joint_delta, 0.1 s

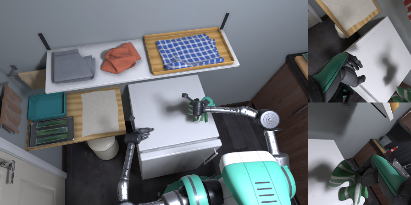R joints 125 5 -105 82 83 -110 124, 522 -12 229, 7 -11 -99, 55 -83 13, 2, tips 15 34 125, 21 51 126, 4 51 126, -13 47 122, -28 49 109. L joints 42 103 -34 117 114 -57 99, 455 324 176, 22 -84 -49, -36 -54 76, 24, tips 15 -27 124, 21 -66 125, 4 -66 125, -12 -67 121, -27 -69 109. Torso joints 235. Base. Camera 19 432 1360, 45 -13 -88, -19 -98 4

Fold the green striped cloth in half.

R525532504558470520456498t500514496i499493497m500497499r500500500l500500500 L500500500500500500500500i500499501m500500500r500500500l500500500 B500500500
